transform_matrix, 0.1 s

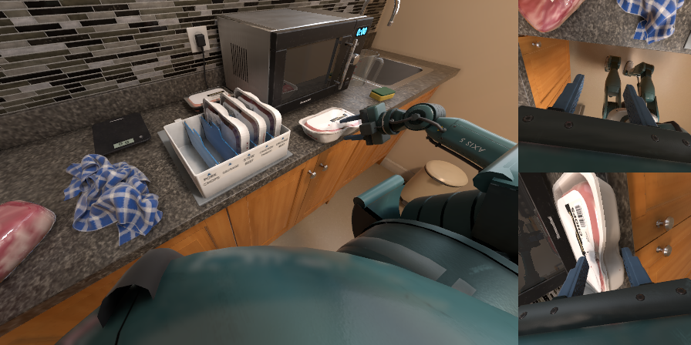R 399 -546 953, 78 7 -62, -61 -7 -79, 50. L 298 259 1180, 1 0 -100, 0 -100 0, 59. Base. Head -29 49. Camera 98 -37 1305, 58 -32 -75, -48 -88 0
right matrix: 0.099 -0.613 0.784 0.399 -0.995 -0.074 0.067 -0.546 0.017 -0.786 -0.617 0.953; gripper: 0.050
left matrix: 1.000 -0.003 0.009 0.298 -0.003 -1.000 -0.004 0.259 0.009 0.004 -1.000 1.180; gripper: 0.059
base: 0.000 0.000 0.000
head: -0.499 0.851

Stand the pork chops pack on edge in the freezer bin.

right matrix: 0.108 -0.647 0.755 0.392 -0.994 -0.080 0.074 -0.547 0.012 -0.758 -0.652 0.953
